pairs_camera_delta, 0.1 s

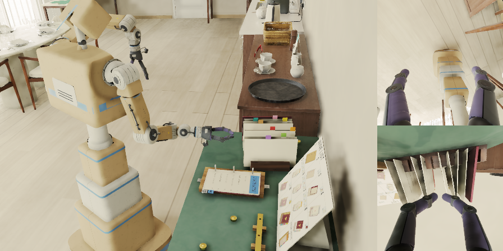R 212 46 1753, 99 8 -7, 11 -63 77, 8, tips 0 -13 146, 0 12 147. L -291 -295 2025, 6 87 48, 73 29 -61, 126, tips 0 75 146, 0 -74 147. Base. Camera 1007, -6 -87 -48

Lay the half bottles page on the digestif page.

R: position x=+22 y=-18 z=+31 rotation rx=-7.5 ry=-1.3 rz=+1.2 grip=-1 index index_x=+0 index_y=+0 index_z=+0 | L: position x=+0 y=+0 z=+0 | base forward=+0 left=+0 turn_left=+0.0
